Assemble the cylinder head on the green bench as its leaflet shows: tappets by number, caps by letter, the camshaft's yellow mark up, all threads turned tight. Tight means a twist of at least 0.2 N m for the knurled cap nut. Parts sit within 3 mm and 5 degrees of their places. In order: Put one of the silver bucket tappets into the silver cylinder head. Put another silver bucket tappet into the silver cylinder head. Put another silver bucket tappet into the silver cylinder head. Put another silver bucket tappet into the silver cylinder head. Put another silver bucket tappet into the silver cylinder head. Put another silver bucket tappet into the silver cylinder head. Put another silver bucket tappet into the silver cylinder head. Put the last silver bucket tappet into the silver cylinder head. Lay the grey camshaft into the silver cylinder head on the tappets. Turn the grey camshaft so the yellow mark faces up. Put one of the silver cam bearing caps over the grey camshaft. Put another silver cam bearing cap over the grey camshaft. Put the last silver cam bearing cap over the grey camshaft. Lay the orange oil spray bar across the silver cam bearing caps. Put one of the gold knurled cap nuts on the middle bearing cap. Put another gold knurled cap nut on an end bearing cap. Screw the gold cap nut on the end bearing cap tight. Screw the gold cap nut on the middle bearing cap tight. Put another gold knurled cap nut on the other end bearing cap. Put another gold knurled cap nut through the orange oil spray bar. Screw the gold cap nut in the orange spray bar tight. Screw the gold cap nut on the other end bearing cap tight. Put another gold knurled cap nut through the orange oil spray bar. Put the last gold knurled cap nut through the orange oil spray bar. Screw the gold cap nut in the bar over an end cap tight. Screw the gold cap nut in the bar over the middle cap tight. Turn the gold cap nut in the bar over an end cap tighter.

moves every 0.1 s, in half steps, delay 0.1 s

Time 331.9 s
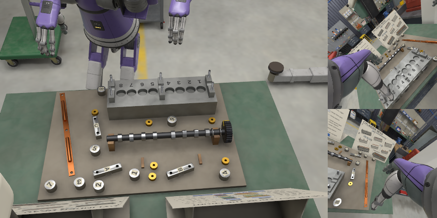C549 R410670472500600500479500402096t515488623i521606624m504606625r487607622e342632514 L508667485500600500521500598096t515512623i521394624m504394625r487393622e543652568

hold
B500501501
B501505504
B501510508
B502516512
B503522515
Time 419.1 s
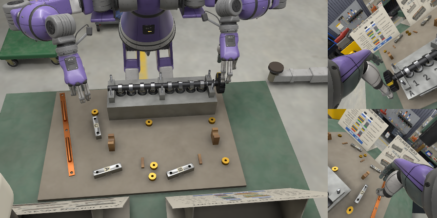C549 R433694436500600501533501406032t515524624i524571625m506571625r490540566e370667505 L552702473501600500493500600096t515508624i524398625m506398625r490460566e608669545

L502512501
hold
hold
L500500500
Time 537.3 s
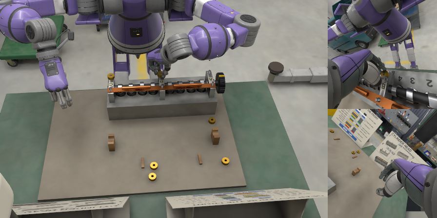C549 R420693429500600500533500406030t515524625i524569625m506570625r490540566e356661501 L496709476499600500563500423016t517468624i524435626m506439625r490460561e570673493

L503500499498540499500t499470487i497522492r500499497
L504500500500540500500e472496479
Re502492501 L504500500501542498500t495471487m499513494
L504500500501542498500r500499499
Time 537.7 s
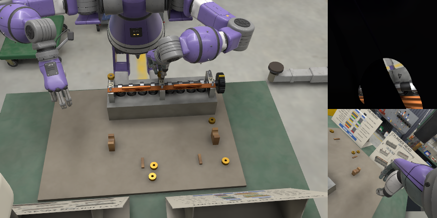C549 R420693429500600500533500406030t515524625i524569625m506570625r490540566e356661501 L495709476499600500539500408015t520468624i525435626m506440625r490459557e564673488

L504500500498542499500t494472488i496521492m500512494
L503500499498534499500e478488486
L503500497501520498500t493473488r500499499
L505500498501508498500
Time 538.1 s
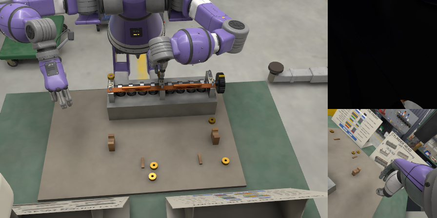C549 R420693429500600500533500406030t515524625i524569625m506570625r490540566e356660501 L495709476499600500513500401015t520468624i525435626m505441625r490458556e558672484

Lt500475489m501510495
Lt500476490
Lt505490497i498512497m500505498
Lt507504502i500501500m499500500
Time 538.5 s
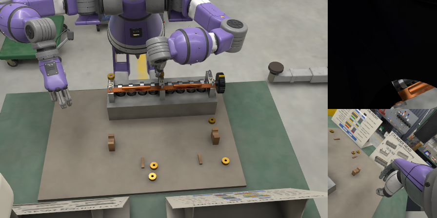C549 R419693429500600500533500406030t515524625i524569625m506570625r490540566e356661501 L495709477499600500510500401007t507461621i525435626m506442624r490457556e557672484

Lt505514505i500498500m499498500
Lt505514505i500497500m499497500
Lt506513504i500497500m500497500
Lt506512504i500497500m500497500
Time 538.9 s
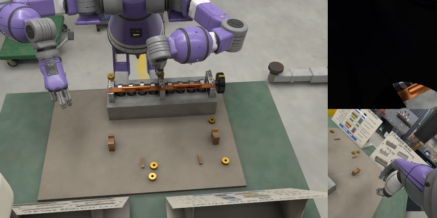C549 R420693429500600500533500406030t515524625i524569625m506570625r490540566e356660501 L495708476499600500510500400007t507458619i525433626m505440625r490457555e557671484

Lt507518504i499496499m500492500r500501503
Lt507514503i499499499m501492501r500503506
Lt503507501m502493500r500503507
Lt501500501i500502500r500501506
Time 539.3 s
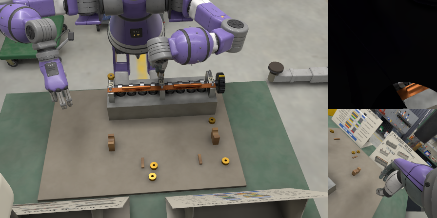C549 R420693429500600500533500406030t515524625i524569625m506570625r490540566e356661501 L496709476499600500510500400030t515475624i524429626m505432625r490458558e558672484

L500500500500480500500m501500500r500500504
L500502500500436500500t499498500m500502501r500500503e547496532
L502502501500400500500
L504500502500386500500
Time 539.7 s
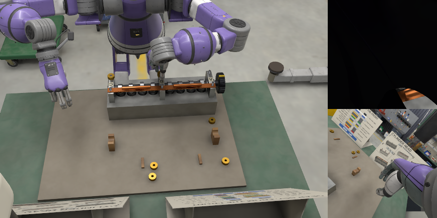C549 R420693429500600500533500406030t515524625i524569625m506570625r490540566e356660501 L496709476500600500529500404030t516476625i524431626m507430625r490460565e562672486

L504502502500384500500e584496577
L502500501499380502500
L499498502499382502500
L499498502499382502500
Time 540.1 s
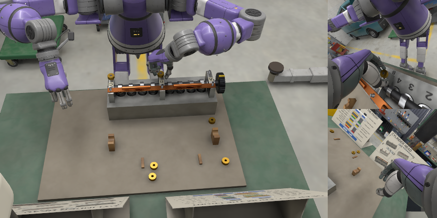C549 R420694429500600500533500406030t515524625i524569625m506570625r490540566e356660501 L496710476501600499590499456029t515475624i524431626m507431626r490460566e577670501

L499498502499386502500t500495500i500506500m500506500e542478567
L499500502498394504500
L498498504498412504500t500495500i500506500m500506500
L499498502499480502500t500500499i499502499m500501499
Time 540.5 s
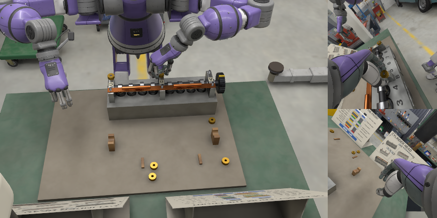C549 R420694429500600500533500406030t515524625i524569625m506570625r490540566e356661501 L496710476501600500594499534022t515472625i524435626m507435626r490460566e586667514

L501500498500550500500t501495499i499503499m499504498
L502502496500594500500t501491497i499505498m499506497r500500497
L501500498502608501500t500489497i499507498
L498500499502616501500i499509498r500500497
